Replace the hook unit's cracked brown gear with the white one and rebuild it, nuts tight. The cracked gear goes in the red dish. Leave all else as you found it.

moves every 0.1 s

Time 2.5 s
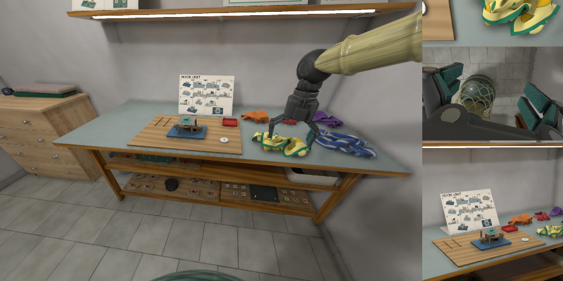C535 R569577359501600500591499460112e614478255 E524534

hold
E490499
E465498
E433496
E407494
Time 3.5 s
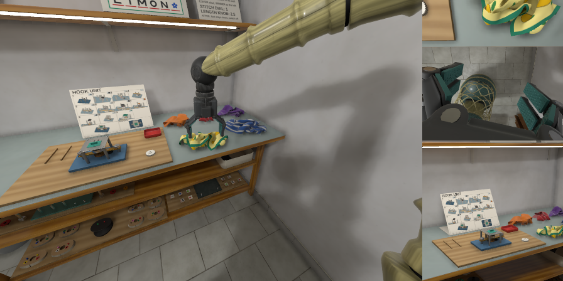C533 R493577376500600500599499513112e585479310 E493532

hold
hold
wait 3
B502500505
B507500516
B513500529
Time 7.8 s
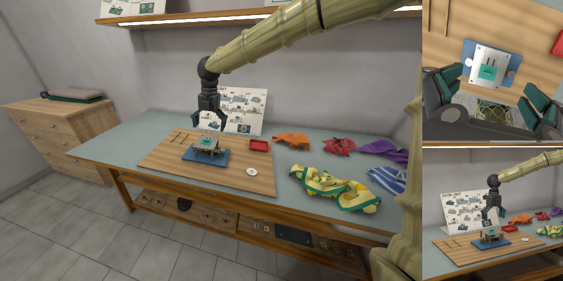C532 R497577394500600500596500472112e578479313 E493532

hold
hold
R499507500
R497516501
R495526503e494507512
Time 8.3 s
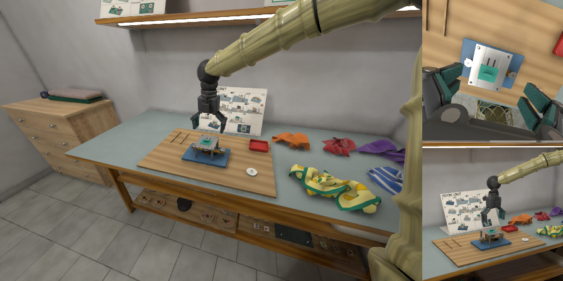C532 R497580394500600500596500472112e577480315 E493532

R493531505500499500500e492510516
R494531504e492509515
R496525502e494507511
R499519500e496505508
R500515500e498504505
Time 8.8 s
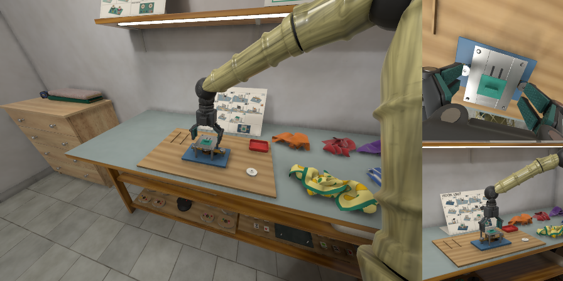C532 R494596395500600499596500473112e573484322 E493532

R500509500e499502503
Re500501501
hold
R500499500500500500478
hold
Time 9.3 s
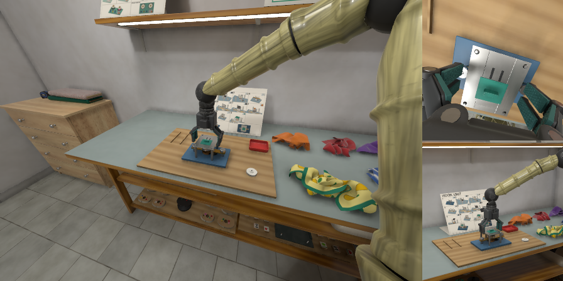C532 R494598395500600500596500473111e573485323 E493532

hold
hold
hold
R499497500500500500492
R499493500
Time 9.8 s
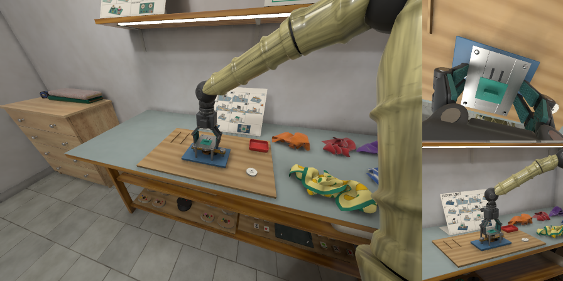C532 R494597395500600500596500473095e573485322 E493532

R500491500
R500491499
R500494500
R500497500
hold
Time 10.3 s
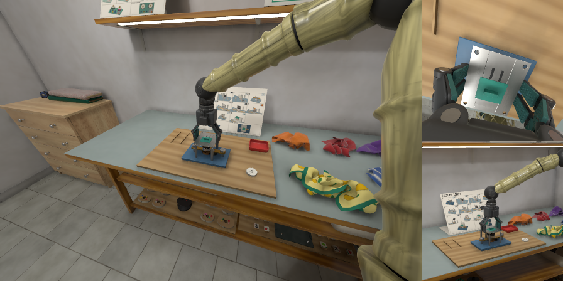C532 R494594395500600500596500473095e573484321 E493532

hold
R493498506
R485498514
R476498523e479511517
R469497530e473515522
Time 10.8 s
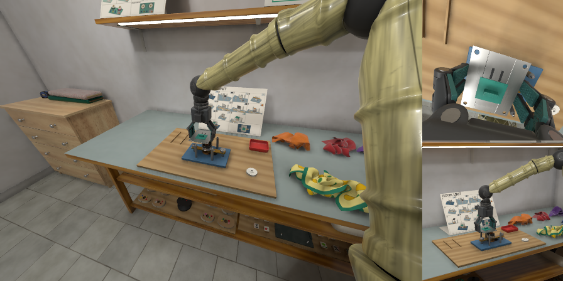C532 R486593403500600499596500473095e567486326 E493532

R465496535e468517523
R464497536e465519523
R463497536e464522522
R463497537e463524522
R463499537e463527522
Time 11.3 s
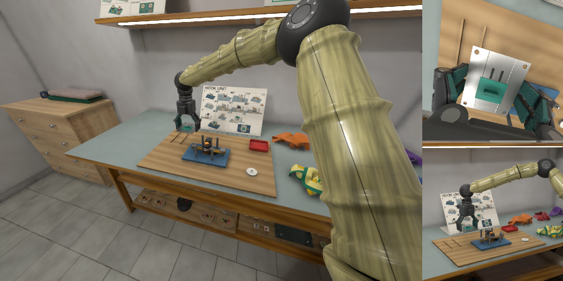C532 R466592423500600499596500473095e548498339 E493532

R464503536e462530521
R468513532e465532520
R473523527e470532518
R482534518e480528515
R491542509e490522512
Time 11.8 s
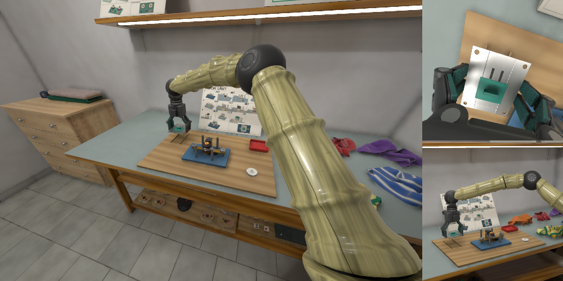C533 R452605437500600499596500473095e530516349 E493532

R497538502e497515508
R500530500e500510506
R501519500
R501511500
hold
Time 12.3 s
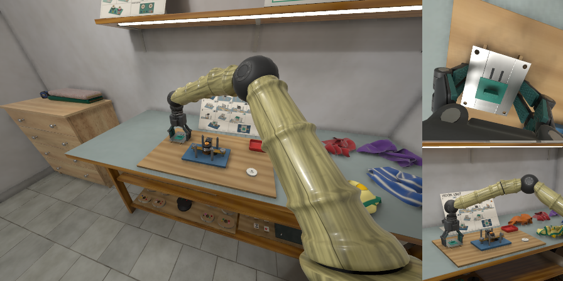C532 R451617438500600500596500473095e529522353 E493532

hold
R500500500 B500500500
hold
hold
hold
R500499500
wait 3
R500499500500500500516
R500500500
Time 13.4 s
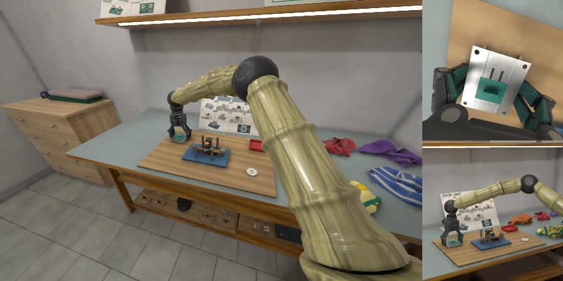C532 R451617438500600500596500473101e529522353 E493532

hold
hold
hold
R500494499
R500486499
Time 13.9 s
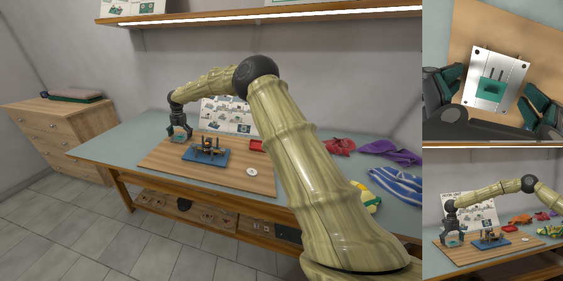C533 R451615437500600500596500473112e529521352 E493532

R504474496
R510462491
R520458484e523469484
R529464477500500500460e534465481
R536473472500500500460e539464478
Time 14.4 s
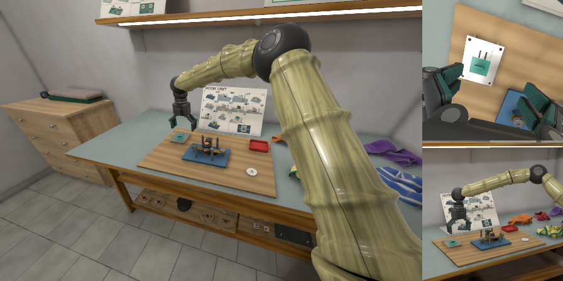C533 R462597429499600500596501473105e539508345 E493532

R540480468500500500460e541466476
R541484467499500500460e541470475
R542486467499500499464e540473475
R541486467
R540486467
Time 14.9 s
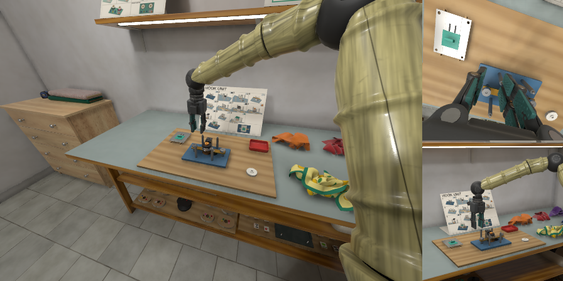C532 R484588412500600501596501473036e561490331 E493532

R537489471
R530495477e530489482
R519504485
R509513493
R502513498
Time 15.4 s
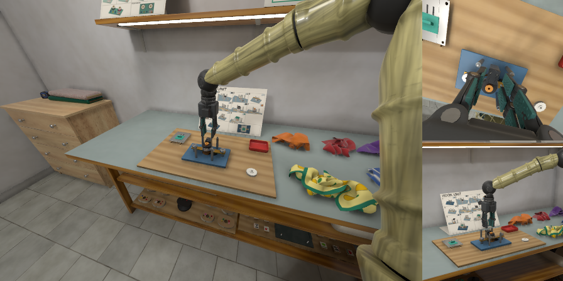C532 R496588403500600501596500473036e574485323 E493532

R500507500
hold
hold
hold
R500507500
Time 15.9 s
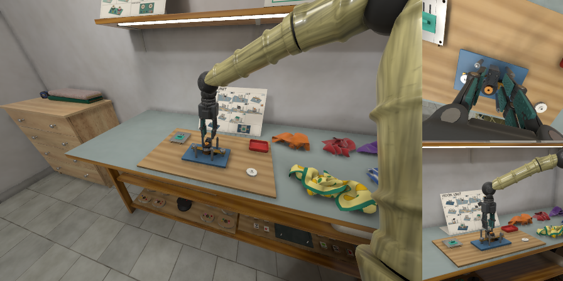C532 R496590403500600500596500473036e574485323 E493532

R500513499
R500515499
R500513499
R500507500
R500502500
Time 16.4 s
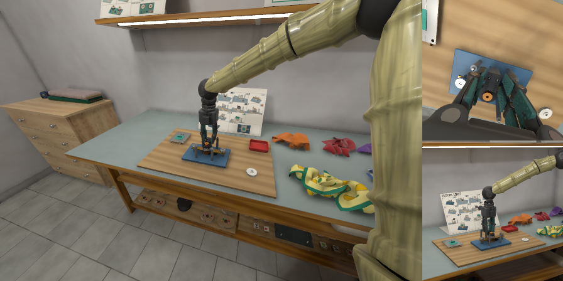C532 R496597403500600500596500473036e573487325 E493532

hold
R499500499500500501487
R499500500
hold
hold
hold
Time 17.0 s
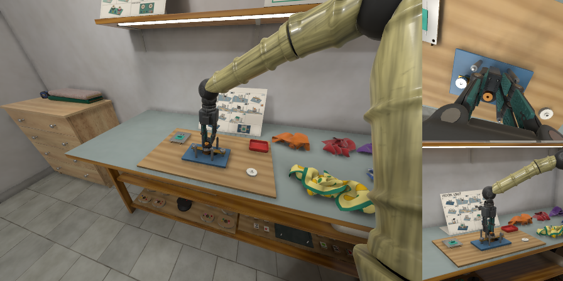C532 R496597402499600500596501473027e573487325 E493532

R500499500500500500493
R500497500500500500504
R500494500
R500492499
R500491500e503499498
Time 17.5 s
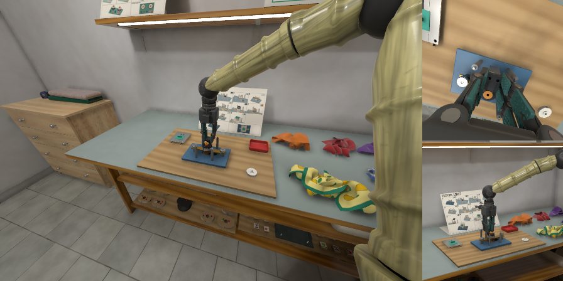C532 R496595402499600500596501473027e573486324 E493532

R500493500e503500499
R500497500
hold
hold
R499492502
R499486505
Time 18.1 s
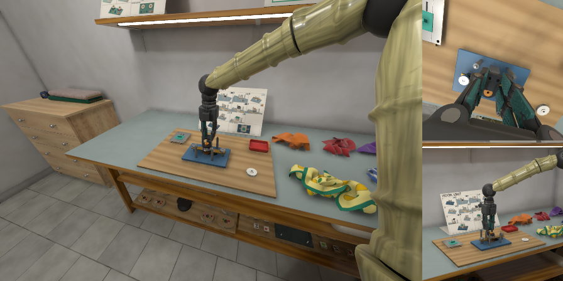C533 R496592403499600500596501473027e574486324 E493532

R497487514
R495494524
R492505534e486517522
R491514539e483523528
R492524536e483525528
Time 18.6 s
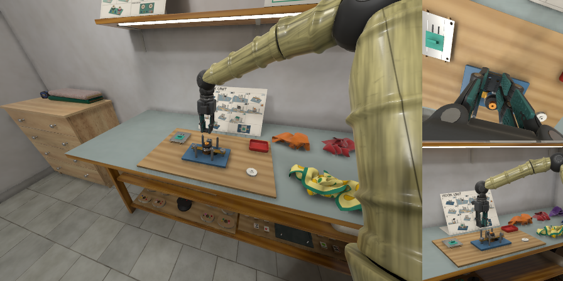C532 R493591417500600499596500473027e568492332 E493532

R494532528e485523525
R496538517501499500500e489520520
R498540508e493517516
R500534502e496512511
R500525500e498508507
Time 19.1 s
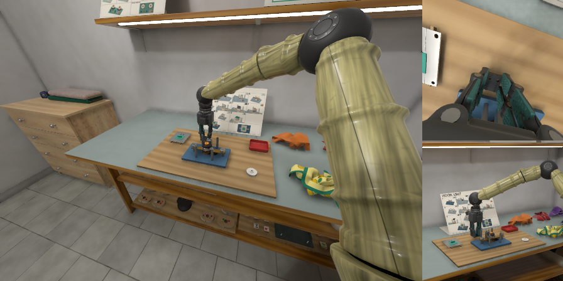C533 R491609426500600499597500474027e563503342 E493532

R499515499e499506505
R499509499e499504503
R500504500e499501501
R500503500500500500500e500501501
Re501502501
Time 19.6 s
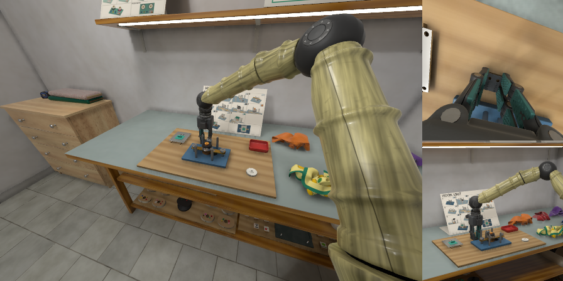C532 R491615426500600500597500474027e562504344 E493532

hold
R500500500500500500500
hold
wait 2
R500500500500500500510
R500500500500500500508
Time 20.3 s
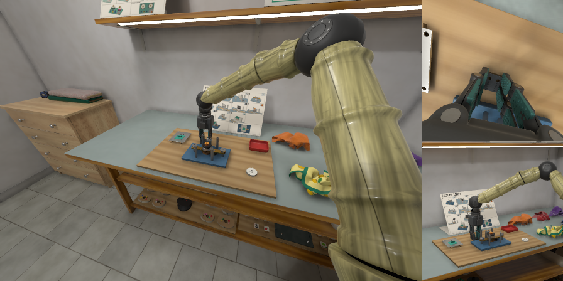C532 R491614426500600500597500474031e562504344 E493532

hold
hold
hold
R500494500
R500487499
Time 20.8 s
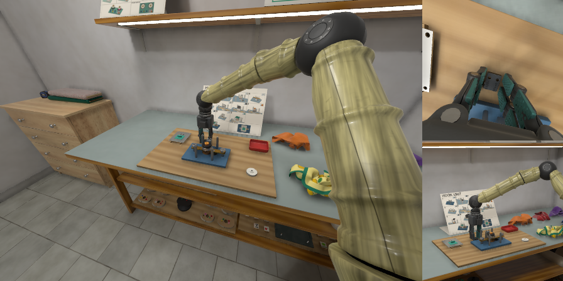C533 R491613426500600500597500474036e562504343 E493532

R500474498
R500463497
R500457490e509483485
R501458481499500500522e512480481
R503465471e513476475
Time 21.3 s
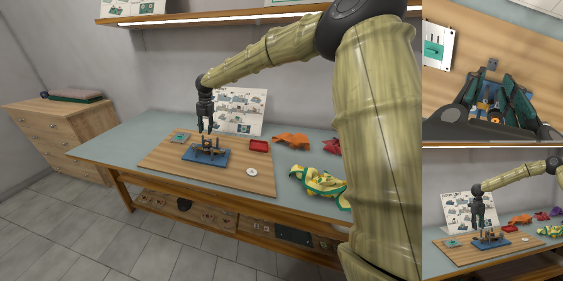C533 R491593420500600500597500474040e565495335 E493532

R503473462e515475472
R503481457e516476471
R503488455e515478471
R503499460e512485477
R502509469
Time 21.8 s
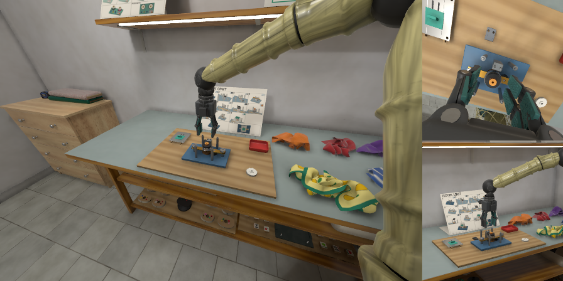C532 R494586398500600501597500474058e573483321 E493532

R501515482
R500517492
R500512497
R500506499
hold
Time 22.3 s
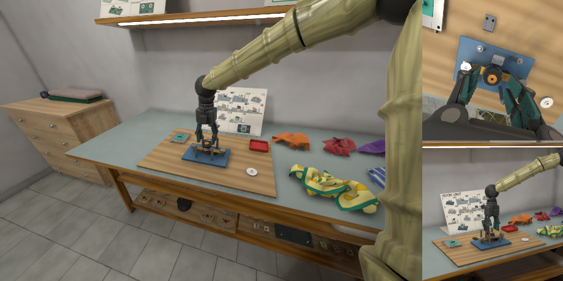C532 R494592394500600500597500474058e573483320 E493532

hold
hold
R500506500
R499513500501501501500
R499518500e500505507
R500518500
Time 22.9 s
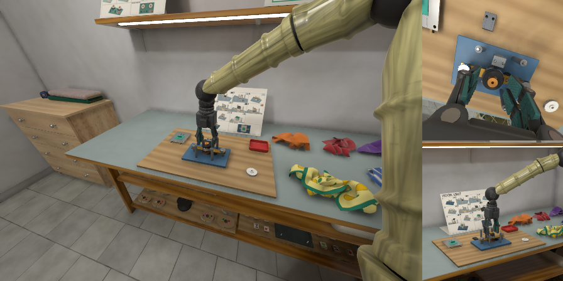C532 R494596394499600500596501473058e573484321 E493532

R500517500
R499514500
R499507499
hold
R500499500
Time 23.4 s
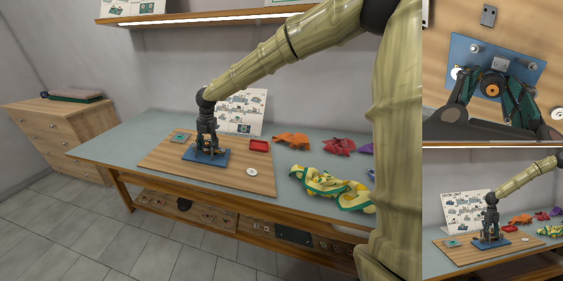C532 R494603394499600500596501473058e571485324 E493532

R500500500500500500485
hold
hold
hold
R500499500
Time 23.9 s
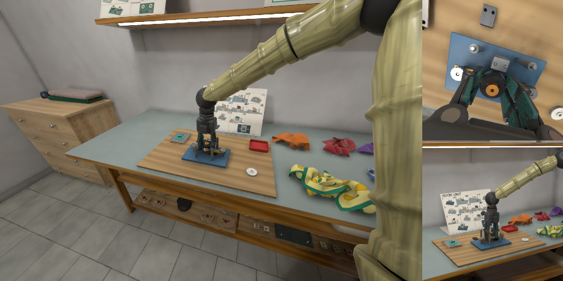C532 R494603394499600500596501473047e571485324 E493532

R500495500500500500494
R499492500
R499490500
R500491500
R500494500
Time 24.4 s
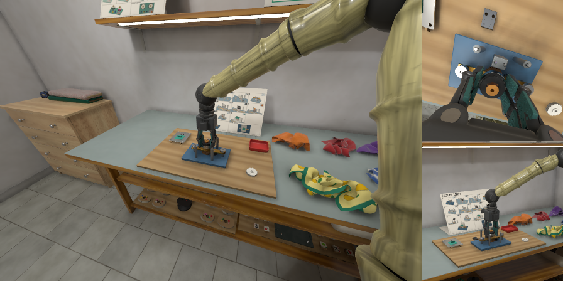C532 R494600394499600500596501473047e572484322 E493532

hold
hold
R500500499
R500498499
R500491500
R501482501e505498496
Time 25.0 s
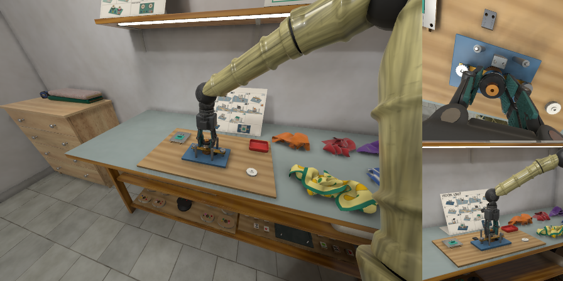C533 R494598394499600500596501473047e572484321 E493532

R504474505e509498495
R510471511
R518478521
R524489530
R527503535
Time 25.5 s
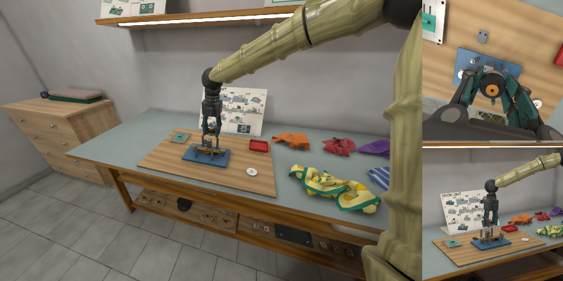C532 R501586403499600500596501473047e578485321 E493532

R528513536e511518519
R526523532500500499500e510520521
R522532526e505520520
R513540517e501518518
R506543508e499516517
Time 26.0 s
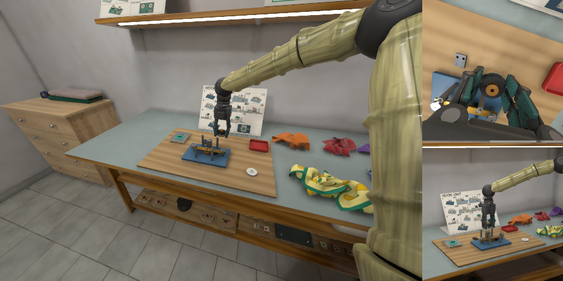C533 R513600419500600499596500473047e582495332 E493532

R502537502
R500527500
R499517499
R499510499
R500504499
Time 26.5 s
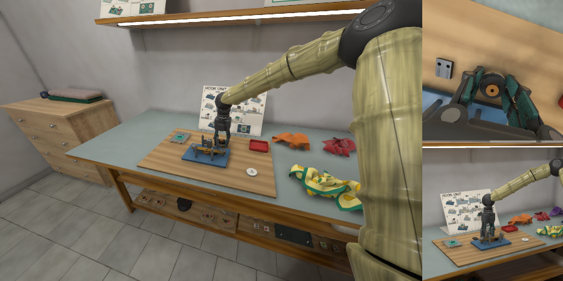C532 R514614420500600500596500473047e580499336 E493532

hold
hold
R500500500500500500500
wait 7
R500500500500500500511
hold
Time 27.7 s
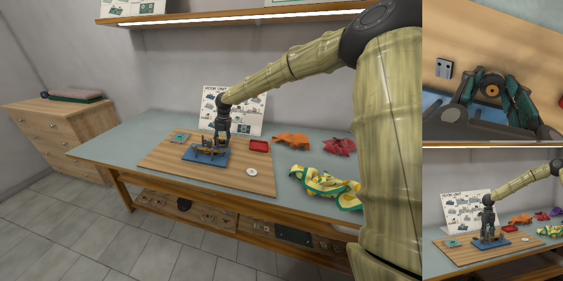C532 R514614420500600500596500473052e580499336 E493532

hold
hold
R499498500
R499492499
R500484499
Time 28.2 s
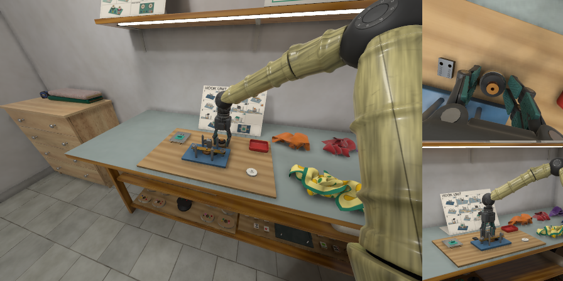C533 R514613420500600500596500473058e580499336 E493532

R500470499
R500460498500501500500e504487486
R499458491500505500500e504484482
R499463482500509500500e502479477
R498470470500514500500e500474470
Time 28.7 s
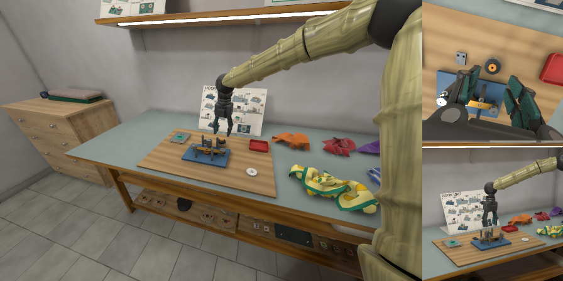C533 R514594416500600500594501466058e582490326 E493532

R498478460499518500474e500472466
R499489455499519500500e498474465
R498499455499518500500e496477467
R498510462499515499500e495484477
R499517472500511499500
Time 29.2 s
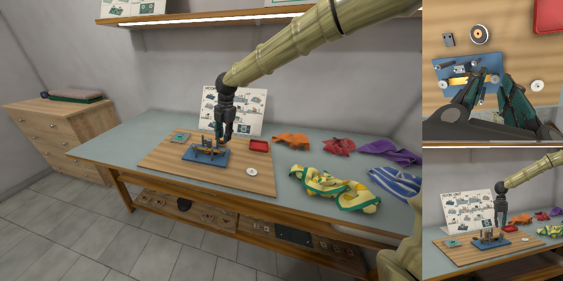C532 R513589393500600500578500437032e581477309 E493532

R499520485499506500500
R499517494
R499510498500501500500
R500503499
R500500499500500500500
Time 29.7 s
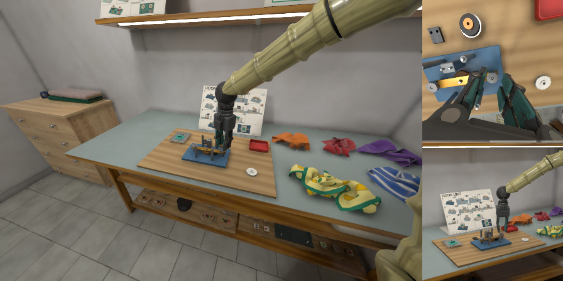C532 R513597389500600500574500433032e578476309 E493532

hold
hold
hold
hold
hold
R499506500
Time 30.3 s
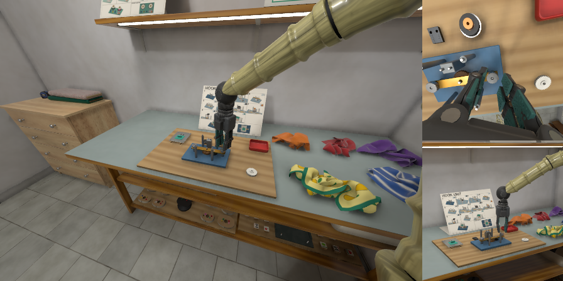C532 R513597389500600500574500433032e578476309 E493532

R499511500
R500513500500499500500
R500512500500499500481e501504507
R500507500
R500502500
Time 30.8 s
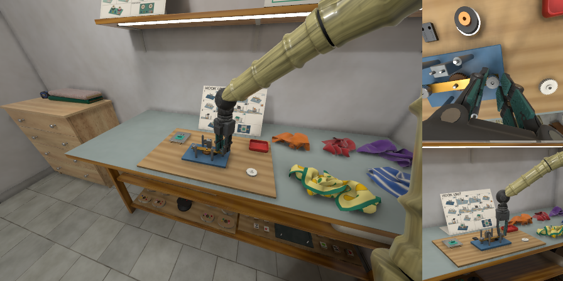C533 R513603389500600500575500434023e577478312 E493532

hold
R500500500500497500500
R500500500500481500500
R500500500500463500500e529515511
R500500500500455500500
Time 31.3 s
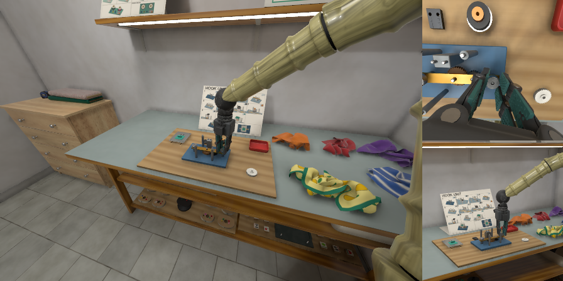C532 R513603389500600500590500457022e583481314 E493532

R500500500500454501504e534522515
R500500500500451501500
R500500500500449501500e534526516
R500500500500448501500
R500500500500448501500e529528515
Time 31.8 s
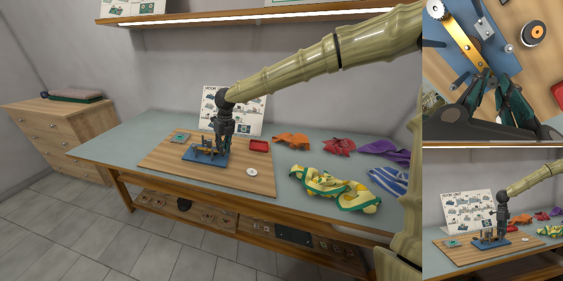C533 R513602389500600500588500548023e600494322 E493532

R500500500500448501500
R501500500500448501500e524527513
R501500499500448501500
R501500499500448500500e518525511
R501500499500448500500
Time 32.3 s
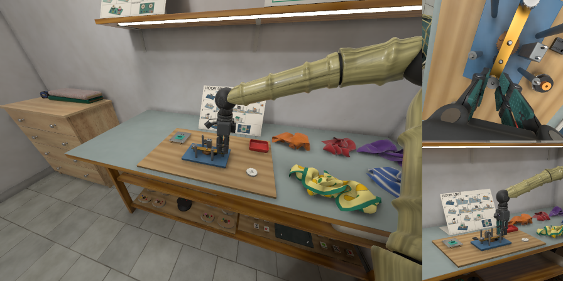C533 R513602389500600500507500600023e612508329 E493532

R501501500500448500500
R501501500500447500500e513522510
R501501499500448500500
R501501499500448500500e511521508
R501501499500447500500
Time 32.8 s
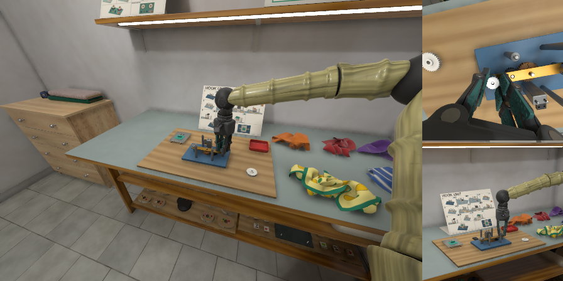C533 R513602389500600500427500568023e618519334 E493532

R501501499500447500500e509520508
R501501499500448500500
R501501499500448500500
R501501499500452500500e507517506
R502501499499469500500
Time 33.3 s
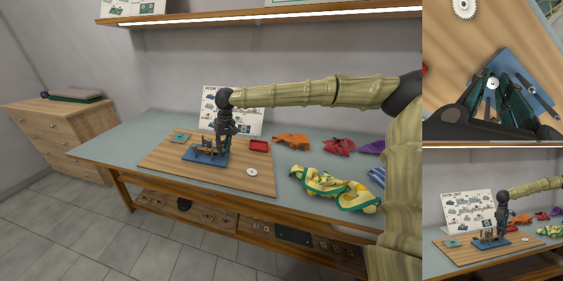C532 R513602389500600501403500476023e622529338 E493532

R502501499499489500510
R501501499500499500509
hold
R499500500
hold
